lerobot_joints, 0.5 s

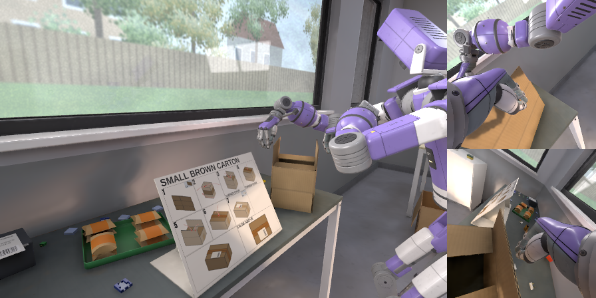R joints 84 28 -36 74 73 -79 -25, 619 -117 246, -3 12 -99, 59 80 8, 0, tips 14 42 124, 21 51 126, 4 51 125, -13 51 122. L joints 88 17 -76 135 34 -86 62, 337 -123 247, 6 -18 -98, -70 69 -17, 0, tips 14 -43 123, 21 -52 125, 4 -50 125, -12 -51 122. Torso joints 440. Base. Camera 464 1013 477, 30 -93 -22, -95 -32 2
{"right_j1.pos": 84.2, "right_j2.pos": 27.6, "right_j3.pos": -35.9, "right_j4.pos": 73.9, "right_j5.pos": 73.2, "right_j6.pos": -79.3, "right_j7.pos": -25.2, "right_grip.pos": 0, "right_thumb_x.pos": 14.3, "right_thumb_y.pos": 41.6, "right_thumb_z.pos": 123.7, "right_index_x.pos": 21.5, "right_index_y.pos": 51.1, "right_index_z.pos": 125.8, "right_middle_x.pos": 3.8, "right_middle_y.pos": 51.2, "right_middle_z.pos": 124.9, "right_ring_x.pos": -12.6, "right_ring_y.pos": 50.9, "right_ring_z.pos": 122.0, "left_j1.pos": 88.0, "left_j2.pos": 17.2, "left_j3.pos": -76.5, "left_j4.pos": 135.1, "left_j5.pos": 34.1, "left_j6.pos": -85.5, "left_j7.pos": 62.1, "left_grip.pos": 0, "left_thumb_x.pos": 14.1, "left_thumb_y.pos": -42.5, "left_thumb_z.pos": 123.1, "left_index_x.pos": 21.1, "left_index_y.pos": -51.8, "left_index_z.pos": 125.4, "left_middle_x.pos": 3.7, "left_middle_y.pos": -49.8, "left_middle_z.pos": 124.6, "left_ring_x.pos": -12.5, "left_ring_y.pos": -51.2, "left_ring_z.pos": 121.7, "t1.pos": 440.5, "forward.pos": 0.0, "left.pos": 0.0, "turn_left.pos": 0.0}

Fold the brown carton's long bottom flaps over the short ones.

{"right_j1.pos": 83.1, "right_j2.pos": 27.8, "right_j3.pos": -35.9, "right_j4.pos": 74.6, "right_j5.pos": 72.9, "right_j6.pos": -78.5, "right_j7.pos": -25.2, "right_grip.pos": 0, "right_thumb_x.pos": 15.3, "right_thumb_y.pos": 44.9, "right_thumb_z.pos": 123.3, "right_index_x.pos": 20.7, "right_index_y.pos": 47.9, "right_index_z.pos": 124.7, "right_middle_x.pos": 3.8, "right_middle_y.pos": 51.2, "right_middle_z.pos": 124.9, "right_ring_x.pos": -12.6, "right_ring_y.pos": 50.9, "right_ring_z.pos": 122.1, "left_j1.pos": 87.3, "left_j2.pos": 17.1, "left_j3.pos": -77.1, "left_j4.pos": 134.5, "left_j5.pos": 33.1, "left_j6.pos": -84.9, "left_j7.pos": 61.9, "left_grip.pos": 0, "left_thumb_x.pos": 14.7, "left_thumb_y.pos": -44.2, "left_thumb_z.pos": 122.7, "left_index_x.pos": 20.8, "left_index_y.pos": -49.2, "left_index_z.pos": 124.4, "left_middle_x.pos": 3.7, "left_middle_y.pos": -48.7, "left_middle_z.pos": 124.6, "left_ring_x.pos": -12.5, "left_ring_y.pos": -51.1, "left_ring_z.pos": 121.7, "t1.pos": 440.6, "forward.pos": 0.0, "left.pos": 0.1, "turn_left.pos": 0.0}
